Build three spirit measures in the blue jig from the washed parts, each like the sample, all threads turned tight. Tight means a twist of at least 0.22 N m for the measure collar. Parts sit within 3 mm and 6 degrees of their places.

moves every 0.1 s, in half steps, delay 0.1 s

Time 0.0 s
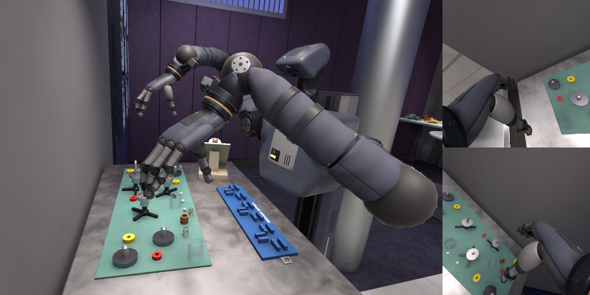C516 R450539468500600500413500450096t515488623i521606624m504606625r487607622l472604602e503488556 L487551357500600500587500550096t515512623i521394624m504394625r487393622l472396602e572542338

hold
B495500497
B484500490
B469501481
B457501472
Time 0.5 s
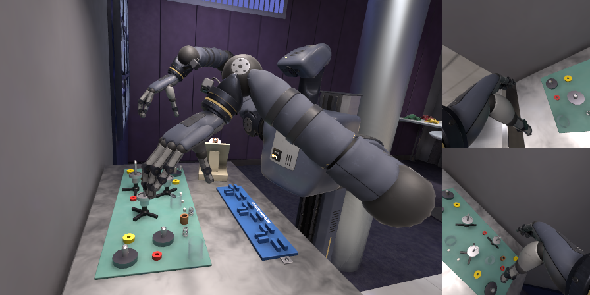C516 R455539475501600500412501453096t515488623i521606624m504606625r487607622l472604602e512488562 L488552363501600500588499547096t515512623i521394624m504394625r487393622l472396602e574542342

R511494510 L509492511 B448501468
B445502466
B448502467
B455501473
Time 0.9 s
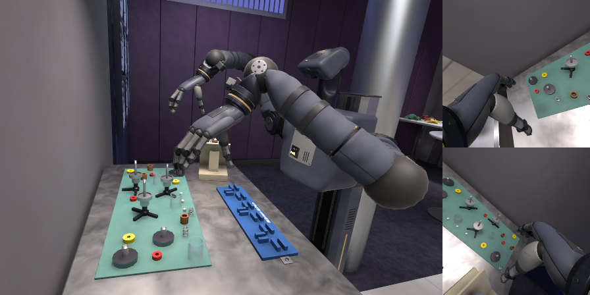C516 R479538501500600500407500463096t515488623i521606624m504606625r487607622l472604602e542488579 L499550385500600500593500537096t515512623i521394624m504394625r487393622l472396602e580541355

B466501481
B480500488
L494504494
hold
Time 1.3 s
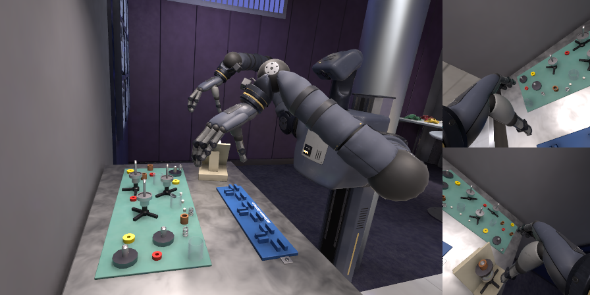C516 R489538509499600500406499466096t515488623i521606624m504606625r487607622l472604602e555488586 L505550394500600500594500534096t515512623i521394624m504394625r487393622l472396602e584541359

hold
hold
hold
hold
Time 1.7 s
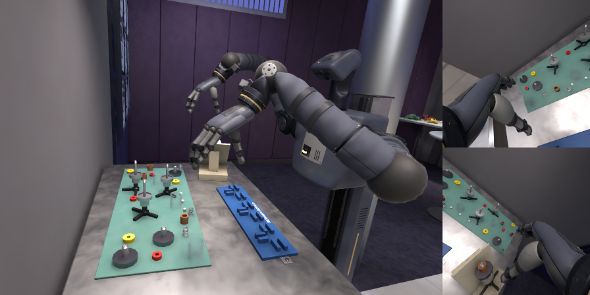C516 R488538509500600500406500466096t515488623i521606624m504606625r487607622l472604602e554488585 L504551393500600500594500534096t515512623i521394624m504394625r487393622l472396602e585542359

L500500500
hold
hold
hold
